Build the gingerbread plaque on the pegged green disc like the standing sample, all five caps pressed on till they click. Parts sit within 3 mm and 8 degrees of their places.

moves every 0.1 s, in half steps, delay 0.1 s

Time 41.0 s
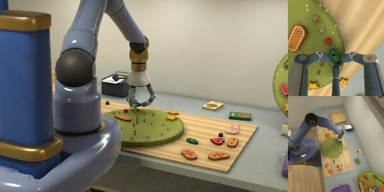C517 R496650690499600500554501584027t500477632i519511632m483510631e463534638

hold
hold
R500500500
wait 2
R500502500500498500500
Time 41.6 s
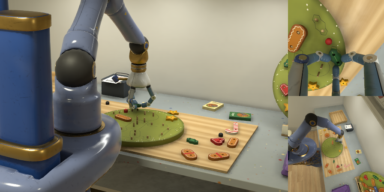C517 R496650690499600500553501585027t500477632i519511632m483510631e463534638

R497504501500496500500
R497506501500494500500
R499506502500494500500
R500506500
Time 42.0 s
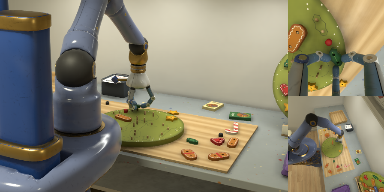C517 R496651690499600500551501586027t500477632i519511632m483510631e463535638

R500506500
R500508500
R500508500
R500508500
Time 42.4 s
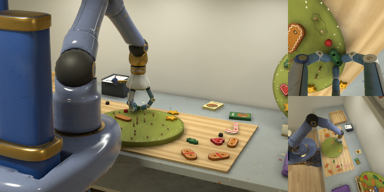C517 R496653690499600500550501587027t500477632i519511632m483510631e464536639

R500508500
R500506500
hold
hold
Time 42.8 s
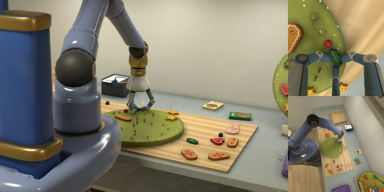C517 R496654690499600500550501587027t500477632i519511632m483510631e464537639

Ri499498500
Ri500499500
Rt500499500i501500500
Rt500498500i501501500m499501500
Rt500497500i502501500m498501500
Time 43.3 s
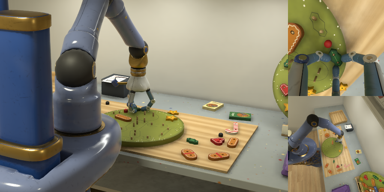C517 R496654690499600500550501587028t500477632i519511632m483510631e464537639

Rt500497500i503501500m497502500
Ri502501500
hold
hold
R500492500
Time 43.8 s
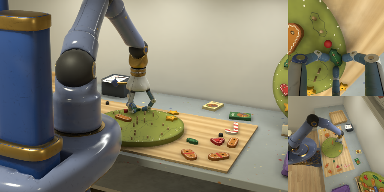C517 R496654690499600500550501587034t500474632i521513632m480512631e464537639

R501480498
R505466498500502500500m499501500
R509460495500504500500i501500500m498501501
R508472497
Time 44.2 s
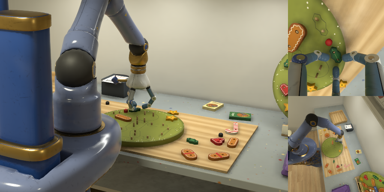C517 R496651690499600500550501586034t500474632i521513632m479512631e464535638

hold
hold
hold
R526494488500510500500t500501500
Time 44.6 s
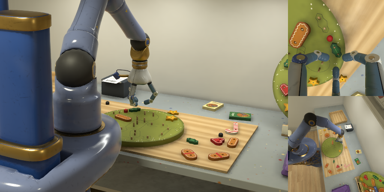C517 R497647689499600500551501586036t500473632i522513632m478513632e464533637

R553490477500520500500
R580492468500530500500e530504497
R598498463500538500500
R606500461500542500500
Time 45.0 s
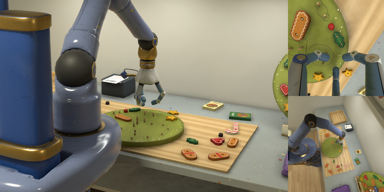C517 R507646685499600500562501578035t500474632i522513632m478513632e468532636

R610500458498542499500
R610500458498542499500
R608502457500540500500
R611500456501540498500
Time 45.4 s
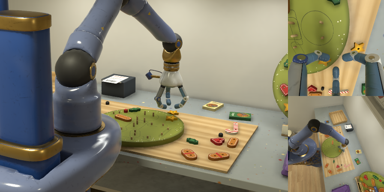C517 R529646677499600499583502556035t500474632i522513632m478513632e479536635

R610500458501542498500
R609500460501542498500
R610500458501542498500
R608500457501542498500
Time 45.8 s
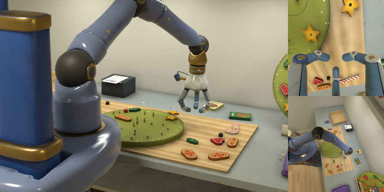C517 R553646668499600499596501528035t500474632i522513632m478513632e492543633

R608500457501542498500
R603502461501538498500
R595504464501536498500
R574512472501528498500
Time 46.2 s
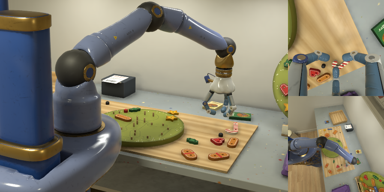C517 R575646659499600499600501498035t500474632i522513632m478513632e507554628

R553522479501520498500
R528524489501510498500
R511520496501504498500
R502510501
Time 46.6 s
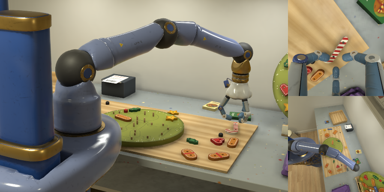C517 R587650654499600499598501483035t500474632i522513632m478513632e516565622

R500504500500500500500
R500502500
hold
hold
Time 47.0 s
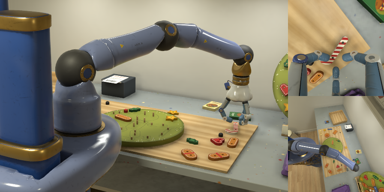C517 R587652654499600499598501482035t500474632i522513632m478513632e517567622

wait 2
R501508503
R501520503502500501500
R501528503
R501530503
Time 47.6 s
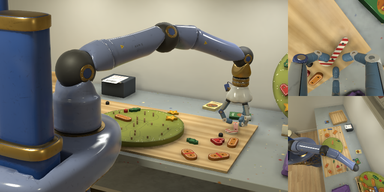C517 R587654655499600500598501482035t500474632i522513632m478513632e517568622

R501526503
R500516500
R499508497
R500502500
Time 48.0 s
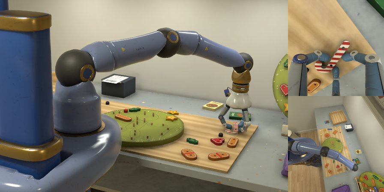C517 R587659655499600500598501482035t500474632i522513632m478513632e518572622

hold
hold
hold
Rt500505500i496498500m504498500
hold
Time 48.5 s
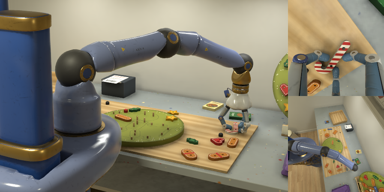C517 R587659655499600500598501482035t500475632i522513632m478513632e518572622

Ri496498500m504498500
Rt500503500i496498500m504498500
Rt500503500i496498500m504498500
Rt500500501
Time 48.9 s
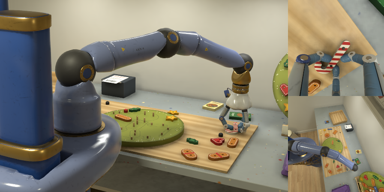C517 R587659655499600500598501482024t500480632i517510632m483510632e518572622

Rt500499499i499499499m501499499
Ri500499499m500499499
R500502500t500503498i499498499m501498499
Rt500503499
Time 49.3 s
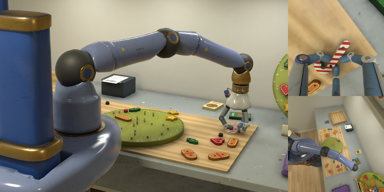C517 R587659655499600500598501482023t500479632i516509632m484509632e518572622

R500504500t500502500i498499500
R500504500m501499500
R501498498
R501486498
R500468500
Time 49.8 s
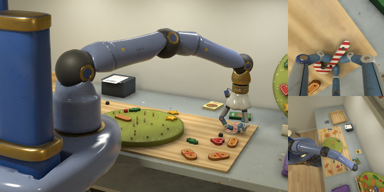C517 R588659655499600500598501482021t500480632i515509632m485509632e518572622

R498450499e487468505
R492446498500492500500e480458508
R480450495500476500500
R465464490500458500500
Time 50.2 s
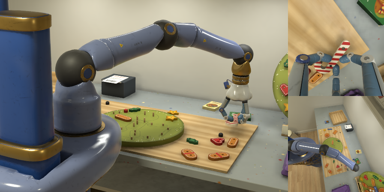C517 R587650655499600501599501487021t500480633i515509632m485509632e516566623

R448480488500438500500
R436492484498424499500
R430496484497414501500
R426498482499410502500
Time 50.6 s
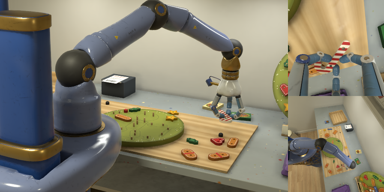C517 R575646652500600501594500533021t500480633i514509632m485509632e508550625

R427498480499410502500
R426498482499410502500
R428498483497412501500e470448483
R429500481497412501500e472452480
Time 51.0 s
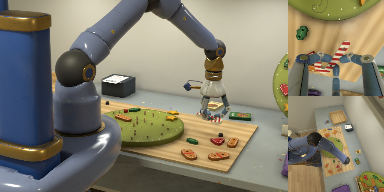C517 R560646648500600501554499584021t500480633i514509632m485509632e501536621

R426498482499410502500e477454473
R426498482499410502500t500502499i500498499
R428498483499412502500
R428500483499412502500
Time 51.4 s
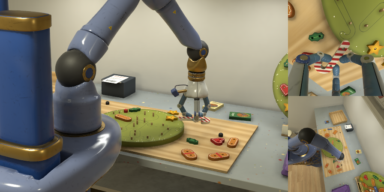C517 R544646644499600500491499600021t500480633i515509632m485509632e496526616

R429500481500412500500
R429498481500412500500
R431498482499414502500
R438504485499426502500
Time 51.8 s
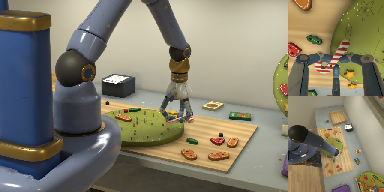C517 R529645640500600501433499574021t500480633i515509632m485509632e492518609

R452514488500444500500
R469520491500462500500
R484520497499480502500
R494516499
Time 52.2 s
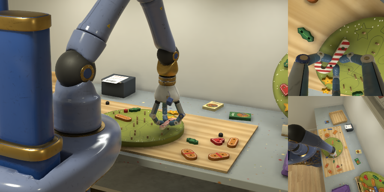C517 R520648638499600501410499544021t500480633i515509632m485509632e492516606

hold
R501500498500500500500
hold
R500500500
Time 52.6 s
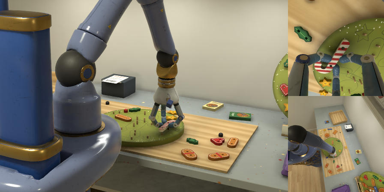C517 R520650638499600500410499543021t500480633i515509632m485509632e493517607

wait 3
R500502500
R500504500498502499500
R500508500
R500508500
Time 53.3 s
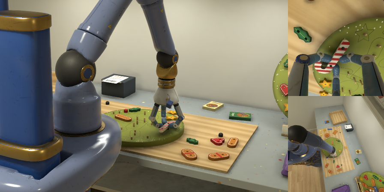C517 R520650638499600500410499544021t500480633i515509632m485509632e493517607

R500508500
R500508500
R500508500
R500508500
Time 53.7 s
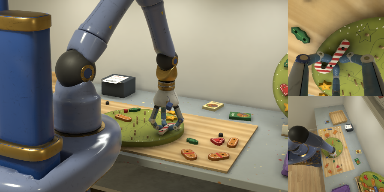C517 R520653638499600500410499544021t500480633i515509632m485509632e494519609

R500508500
R500508500
R500506500
R500504500
